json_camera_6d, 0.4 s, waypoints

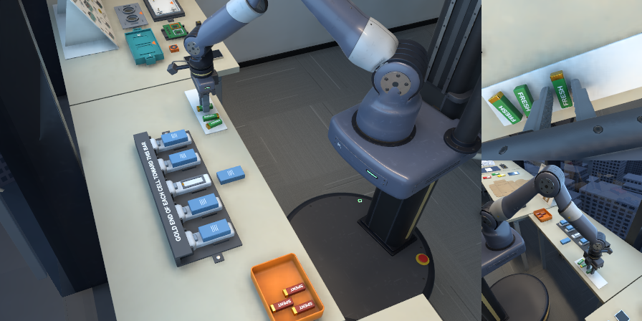R -113 -173 1418, 0 69 73, -32 -69 65, 27. Base. Camera 933, 0 -69 -73
{"arm": {"position": [-0.113, -0.173, 1.418], "rotation": [-0.946, 0.237, -0.221, -0.324, -0.686, 0.652], "gripper": 0.027}, "base": [0.000, 0.000, 0.000]}

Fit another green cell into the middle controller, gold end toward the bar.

{"arm": {"position": [-0.112, -0.172, 1.418], "rotation": [-0.946, 0.237, -0.222, -0.324, -0.686, 0.652], "gripper": 0.009}, "base": [0.000, 0.000, 0.000]}
